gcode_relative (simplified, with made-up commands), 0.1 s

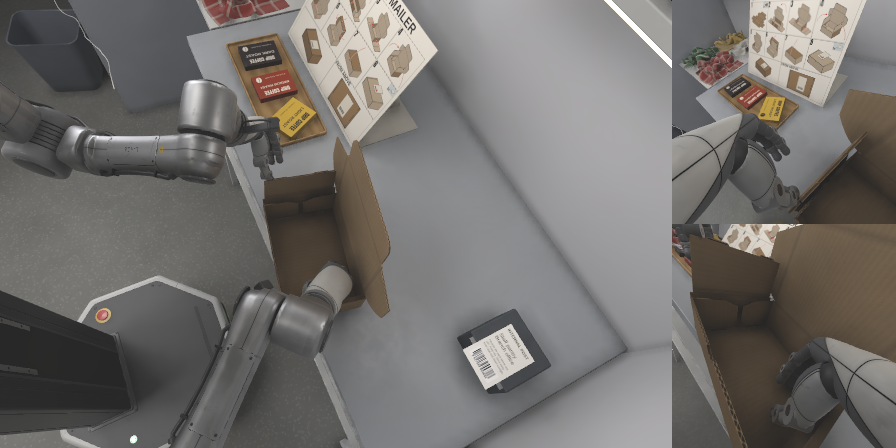R 494 -124 822, -9 18 -98, 92 39 -1, 32, tips 15 28 134, 25 74 135, 7 78 136, -12 77 132. L 494 109 929, 14 -40 -91, -45 -84 30, 46, tips 14 -21 134, 25 -83 136, 7 -83 135, -11 -84 131. Base. Camera 361 -311 1622, 26 34 -90, 90 -42 10

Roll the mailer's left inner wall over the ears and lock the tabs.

T1 G91 G1 X0.0 Y0.0 Z0.0 A0.0 B0.0 C0.0 S32.7
T2 G91 G1 X0.5 Y-10.7 Z-1.8 A-2.6 B1.1 C0.9 S46.5
T2 M100 (thumb) 0.5 1.2 0.5
